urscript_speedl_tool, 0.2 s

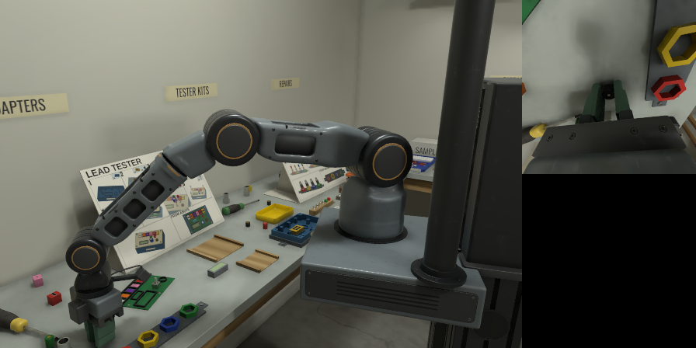R -325 523 656, 0 100 -1, 81 0 -58, 18. Base. Camera 540, 0 28 96, 100 1 0

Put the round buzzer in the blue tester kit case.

speedl(in_tool([0.019, 0.002, -0.164, 0.00, 0.00, 0.00]), a=5)
rq_move(255)
set_base([0.000, 0.000, 0.00])
